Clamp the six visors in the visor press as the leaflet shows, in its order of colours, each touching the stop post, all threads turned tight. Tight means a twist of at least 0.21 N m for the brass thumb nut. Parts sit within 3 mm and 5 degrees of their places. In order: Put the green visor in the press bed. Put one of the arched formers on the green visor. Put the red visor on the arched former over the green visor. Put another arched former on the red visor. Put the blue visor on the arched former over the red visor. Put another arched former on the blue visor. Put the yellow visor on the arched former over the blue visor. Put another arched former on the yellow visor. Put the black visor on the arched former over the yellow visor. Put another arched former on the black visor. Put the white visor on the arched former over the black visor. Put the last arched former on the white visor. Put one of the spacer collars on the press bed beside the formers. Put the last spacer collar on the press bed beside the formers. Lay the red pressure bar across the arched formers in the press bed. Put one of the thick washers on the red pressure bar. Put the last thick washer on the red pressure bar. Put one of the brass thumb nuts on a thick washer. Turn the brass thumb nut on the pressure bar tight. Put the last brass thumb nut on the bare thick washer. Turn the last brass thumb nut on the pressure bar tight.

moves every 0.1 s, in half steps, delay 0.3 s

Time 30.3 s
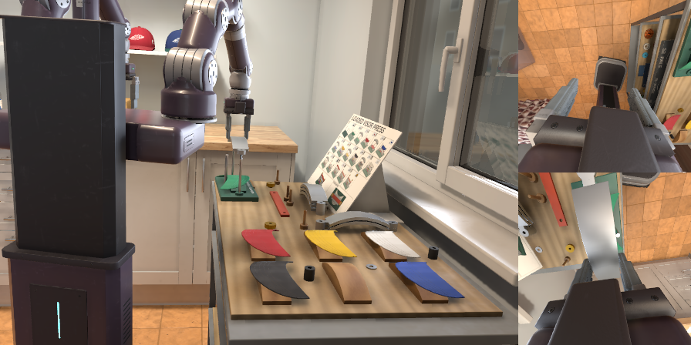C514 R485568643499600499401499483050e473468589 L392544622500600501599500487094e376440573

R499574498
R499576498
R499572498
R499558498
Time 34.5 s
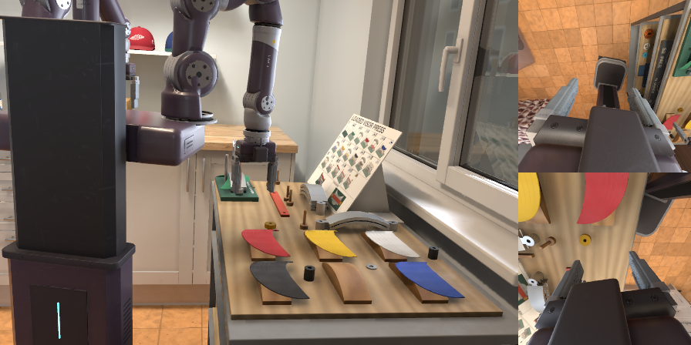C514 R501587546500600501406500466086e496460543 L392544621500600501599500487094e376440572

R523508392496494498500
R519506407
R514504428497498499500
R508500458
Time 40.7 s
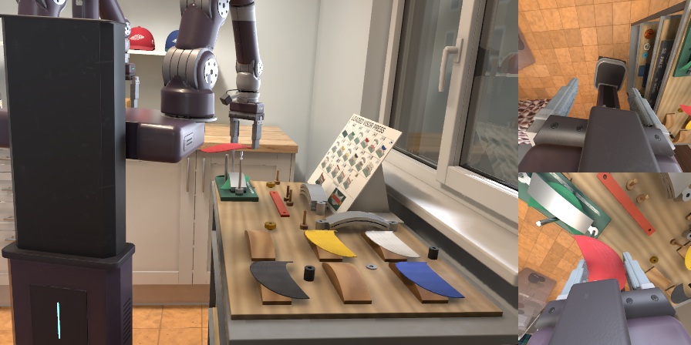C514 R492566605500600499589500453065e478449570 L392544621500600501599500487094e376441572

R482500609502428499500
R483500606503430501500
R486498589503442501500
R490498567502456499500
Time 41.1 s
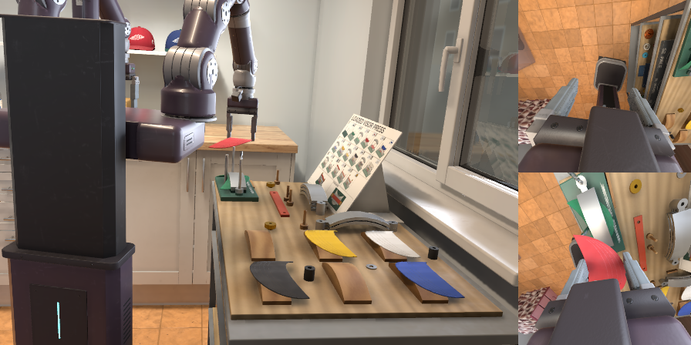C514 R488566628500600499600500505065e476456581 L392544621500600501599500487094e376440572

R493500536502476499500
R498500511
R500498500502498499500
hold
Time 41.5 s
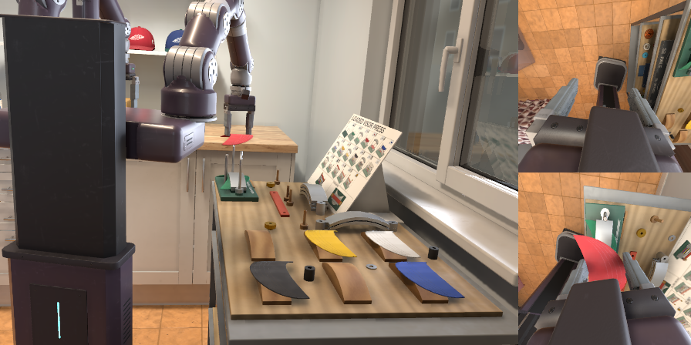C514 R485565645500600499591501542065e474465591 L392544621500600501599500487094e376440572

R501500497500500500500
hold
hold
hold
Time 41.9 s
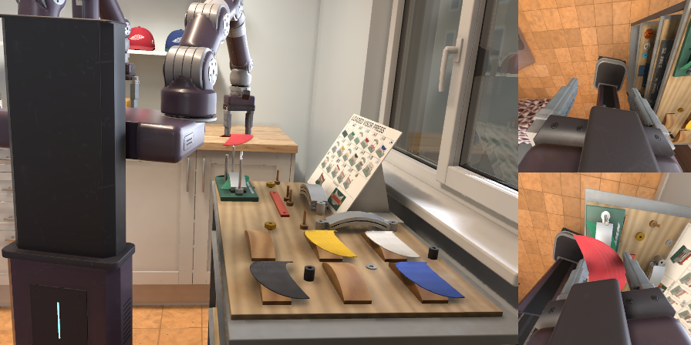C514 R485566646500600500590500544065e473466591 L392544621500600501599500487094e376440572

R499526498
R499556498
R497576499
R497580499502498499500
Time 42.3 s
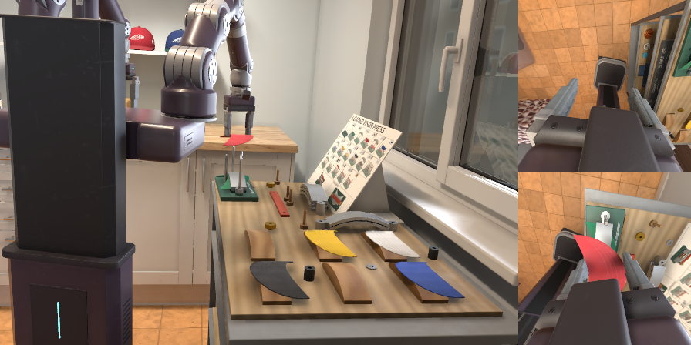C514 R485566646500600499590501544065e473466592 L392544621500600501599500487094e376440572

R498580497
R497576495
R495564496
R493550497
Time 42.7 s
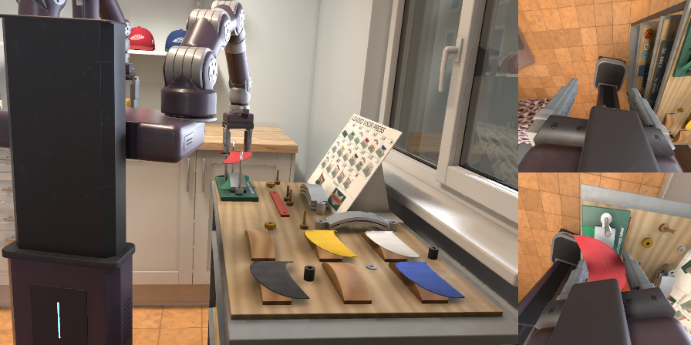C514 R485583646500600499590501544065e474475596 L392544621500600501599500487094e376440572

R493536497
R495526496
R496512498
R496504498
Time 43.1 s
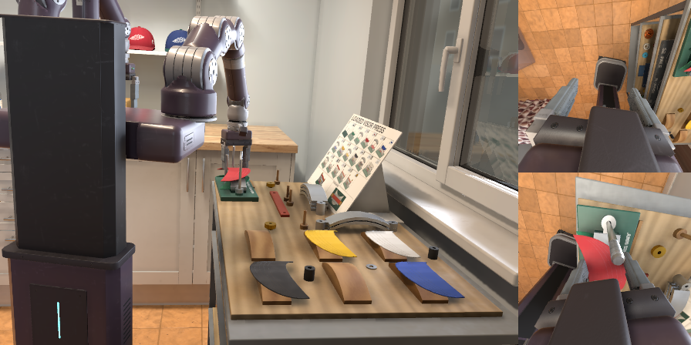C514 R484596646500600499590500544065e475485600 L392544621500600501599500487094e376440572

hold
hold
hold
hold
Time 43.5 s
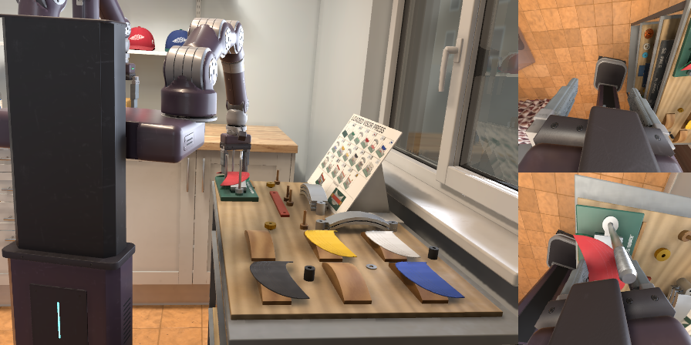C514 R484598646500600500589500545065e474488601 L392544621500600501599500487094e376440572

hold
R498500497500500500513
hold
hold
R499496498
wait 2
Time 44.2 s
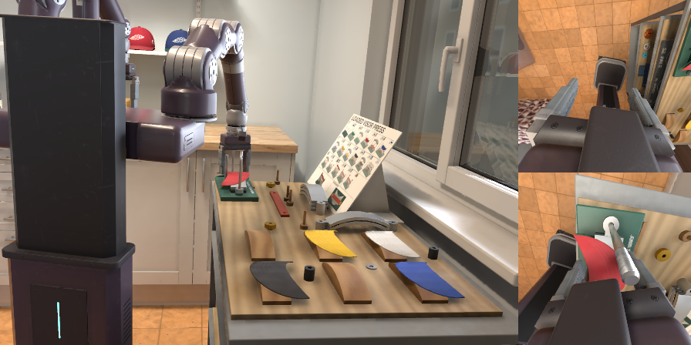C514 R484599646500600499589500545078e474488601 L392544621500600501599500487094e376441572

hold
R499464498
R499426498
R501400497
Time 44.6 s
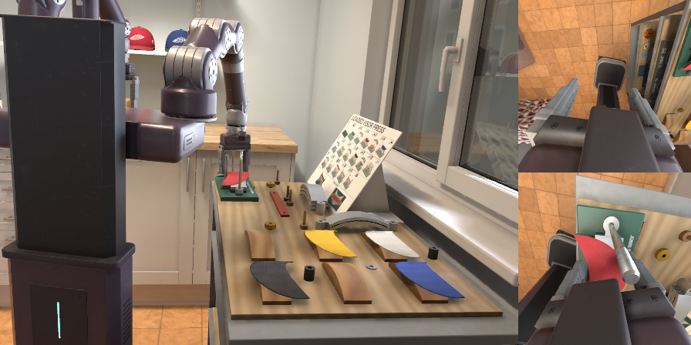C514 R484598646500600500589500545078e474488601 L392544621500600501599500487094e376440572

R506398491500504500500
R528426466500520500500
R551462441500536500500
R567490425500544500500
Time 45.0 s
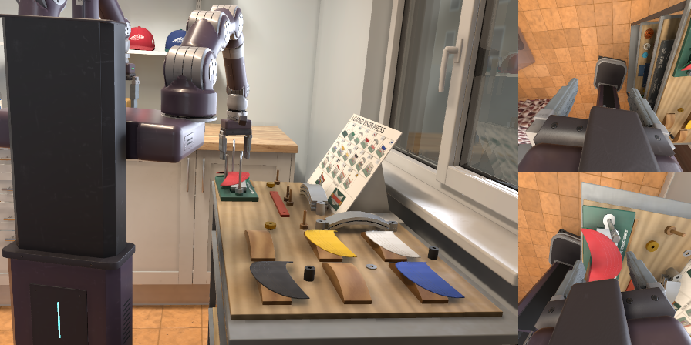C514 R484583645500600500590500545078e474478598 L392544621500600501599500487094e376440572

R574502420498548501500
R574508418498550501500
R573508416499550498500
R573510416499550498500
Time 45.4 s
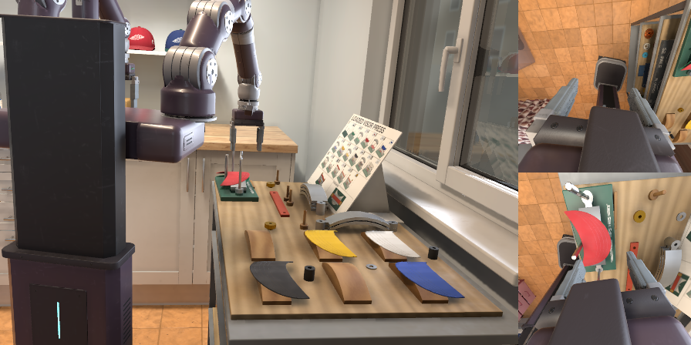C514 R495576633500600501598500520078e479467590 L392544621500600501599500487094e376440572

R573508416499550498500
R574508418499550498500
R574510418499550498500
R574510418499550498500
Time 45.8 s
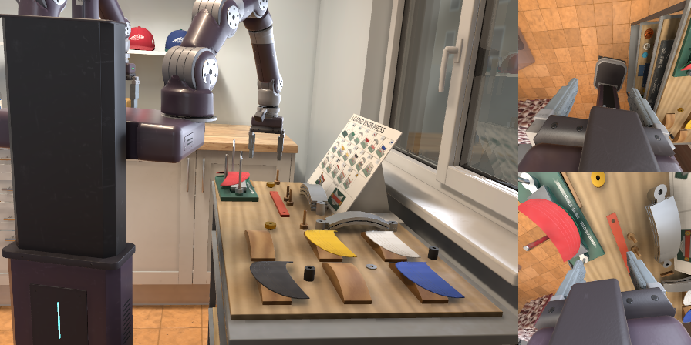C514 R511579616500600501599500483078e489464582 L392544621500600501599500487094e376440572

R573508416499550498500
R572508417499548498500
R572508417499548498500
R573510416499550498500
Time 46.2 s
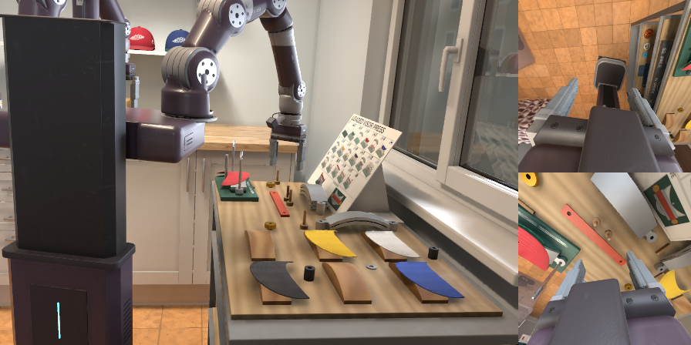C514 R527581599500600500586500449078e500464573 L392544621500600501599500487094e376441572

R574510418499550498500
R574510418499550498500
R574508418499550498500
R572508417499550498500
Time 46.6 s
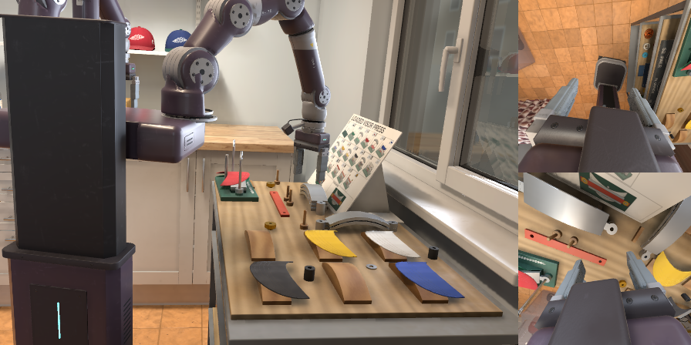C514 R542583581500600500563500422078e511465563 L392544621500600501599500487094e376441572

R570508421499548498500
R560506432499540498500
R544504448499530498500
R523502470499518498500
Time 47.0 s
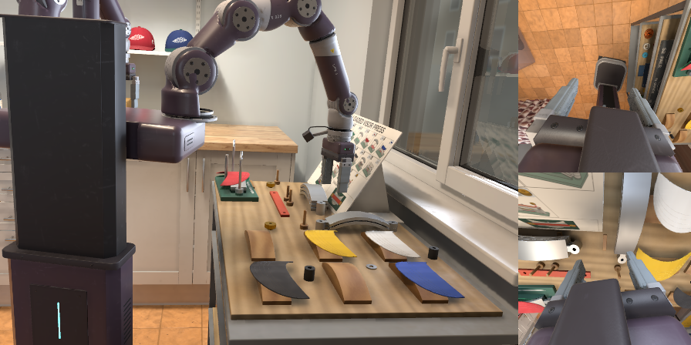C514 R558586564500600500531500405078e520470552 L392544621500600501599500487094e376441572

R508498487
hold
hold
hold
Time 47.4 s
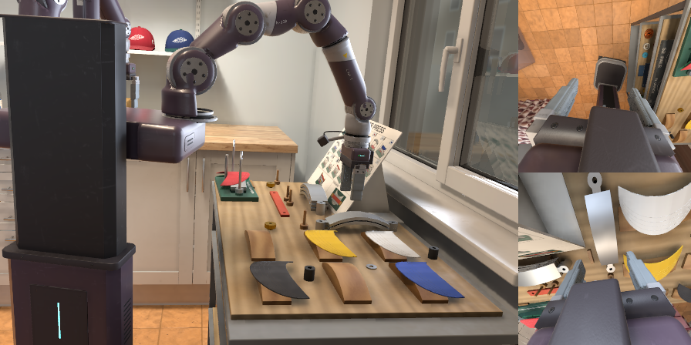C514 R566587555500600500513500401078e525473545 L392544621500600501599500487094e376441572

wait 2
R497526495500500500488
R497552492
R497558492
R498548497
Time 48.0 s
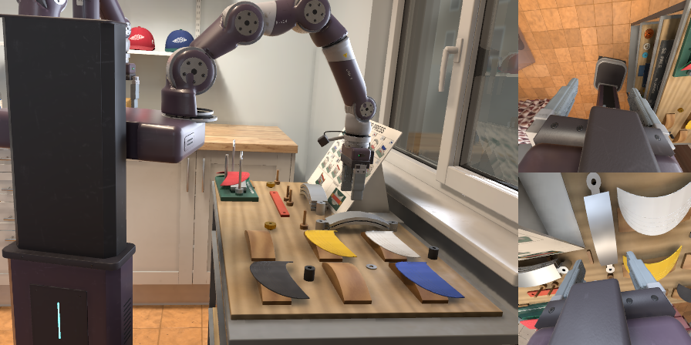C514 R566587555500600500513500401078e525473545 L392544621500600501599500487094e376441572

R496538498
R496526498
R496514498
hold
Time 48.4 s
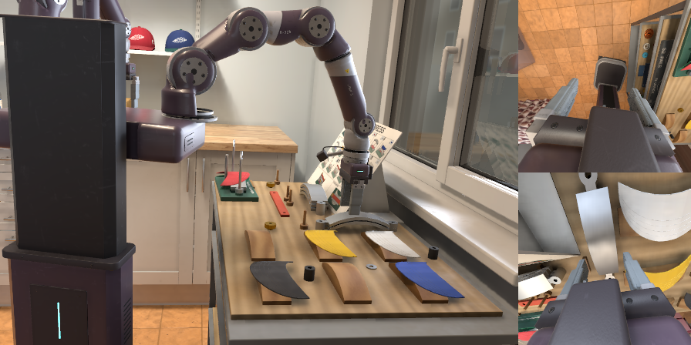C514 R566598554500600500513500401066e529482545 L392544621500600501599500487094e376441572

hold
hold
R499496498500500500460
R499496498500500500460
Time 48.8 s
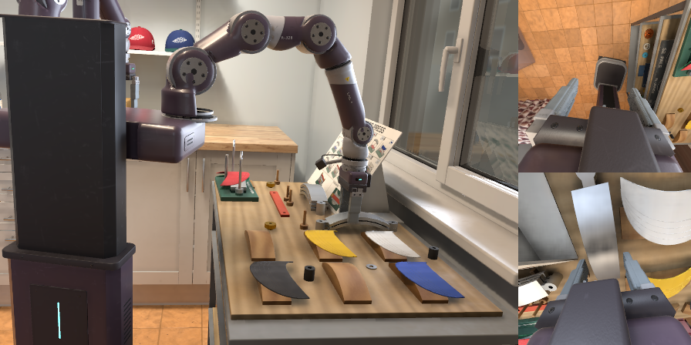C514 R566602554500600500513500401066e530485546 L392544621500600501599500487094e376441572

R499498498500500500460
R497498499502500499490
R497498499502500499490
R499498498500500500490
hold
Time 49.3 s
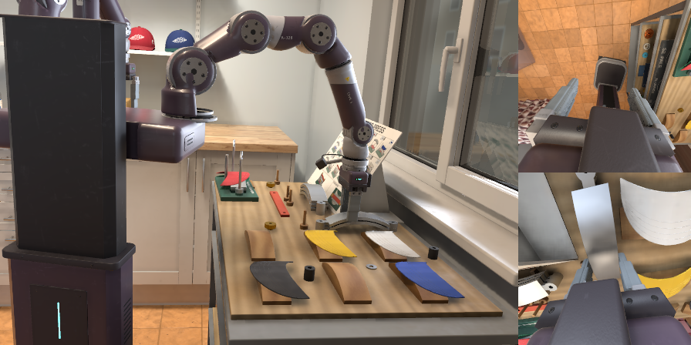C514 R566602554500600500513500401050e530485546 L392544621500600501599500487094e376441572

hold
hold
hold
hold
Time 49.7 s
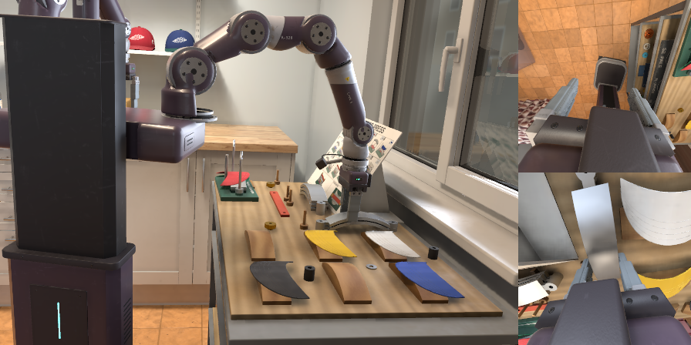C514 R566602554500600500513500401050e530485546 L392544621500600501599500487094e376441572

R497476499
R496452501
R488424508500504500500
R480406516500510500500
R471396525500514500500
R465398531500516500500
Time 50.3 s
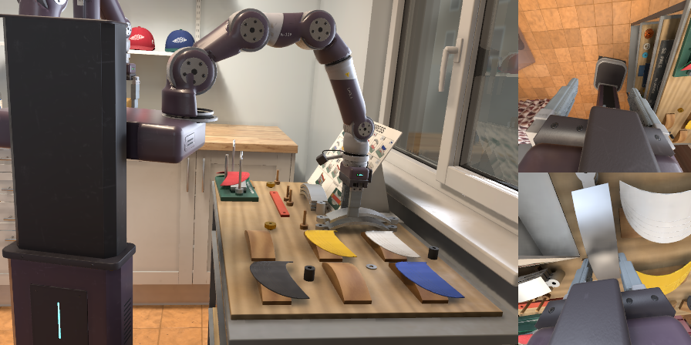C514 R566598555500600500513500401050e529481545 L392544621500600501599500487094e376441572

R463400535500518500500
R458408541500520500500
R445434554501526502500
R431462566501532502500
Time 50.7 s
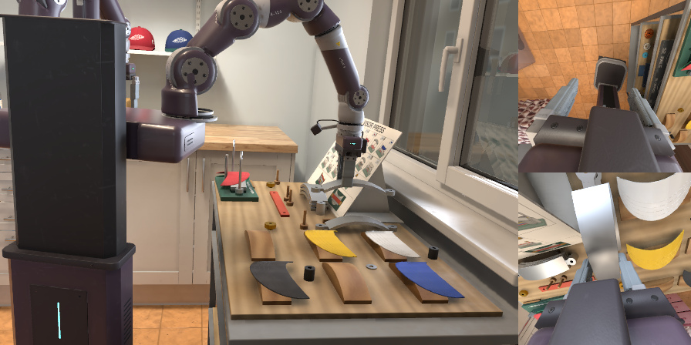C514 R561578560500600500503500400050e519465547 L392544621500600501599500487094e376441572

R424482574501536502500
R422492577502538499500
R422496577502538499500
R419494577501538502500
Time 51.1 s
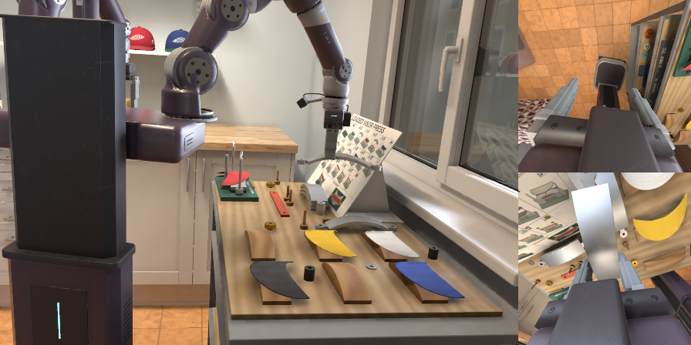C514 R550564571500600499484499401050e508454551 L392544621500600501599500487094e376441572

R419494577501538502500
R419494577503538501500
R419496577503538501500
R422496577503538501500
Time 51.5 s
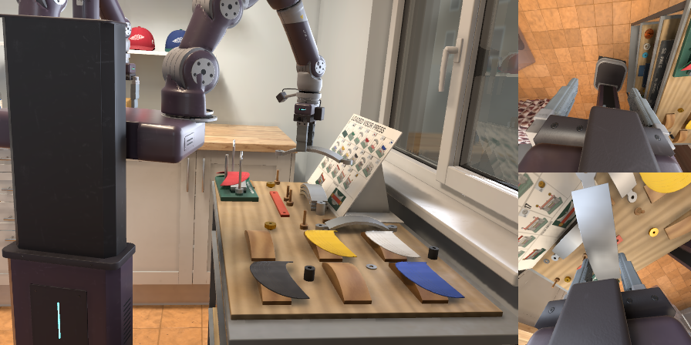C514 R534563588500600499457499410050e499452560 L392544621500600501599500487094e376441572

R422496577502538499500
R420496579502538499500
R420494579501538502500
R420494579501538502500
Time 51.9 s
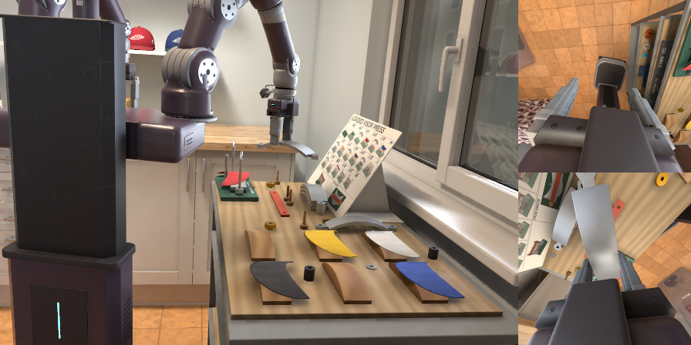C514 R518563605500600500434500425050e490452568 L392544621500600501599500487094e376441572

R420494579503538501500
R419496577502538499500
R422496577502538499500
R424498576503538501500
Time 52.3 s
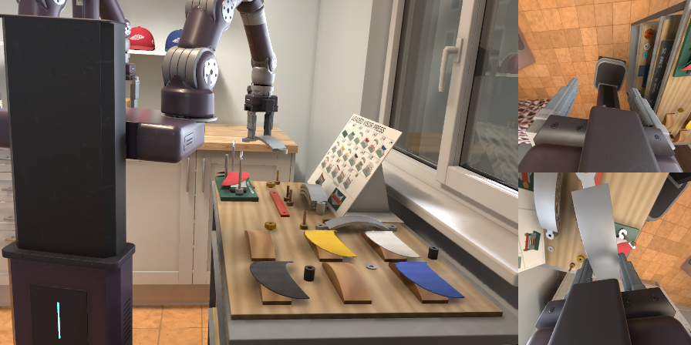C514 R503562620500600499417500444050e481455577 L392544621500600501599500487094e376440572

R435498564503532501500
R450498547501524502500
R473498524
R490498507502504499500
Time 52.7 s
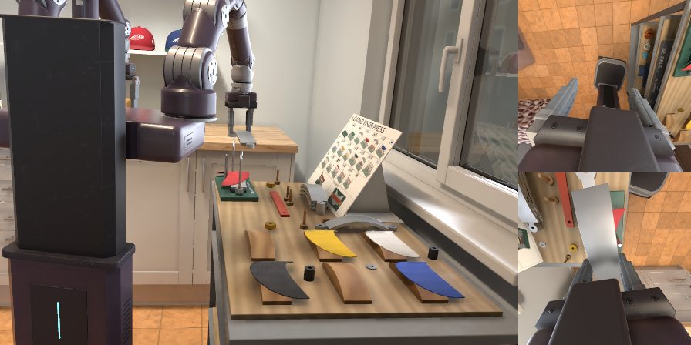C514 R485562638501600500404500473050e473460586 L392544621500600501599500487094e376440572

hold
R499496498500500500500
hold
hold
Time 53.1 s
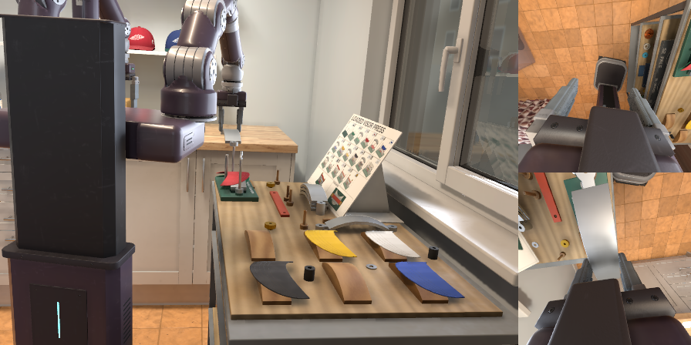C514 R478562645500600500401500483050e469463589 L392544621500600501599500487094e376440572

hold
hold
hold
hold
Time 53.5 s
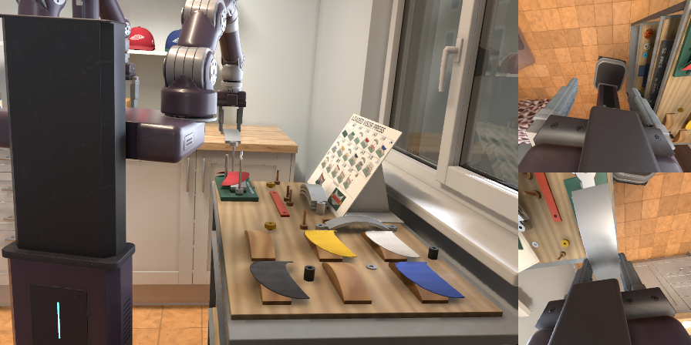C514 R478562645500600500401500483050e469463590 L392544621500600501599500487094e376440572

hold
R513502491
R528506484497500499500
R532508483
R525508487
R513510491
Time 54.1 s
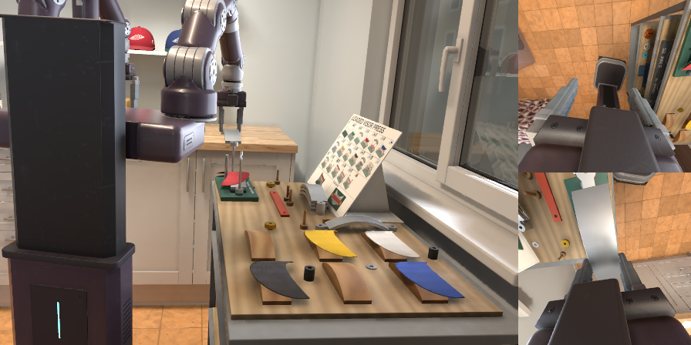C514 R479563645500600500401500483050e470463589 L392544621500600501599500487094e376440572

R504510495
R498512497
R498510497
R499504498
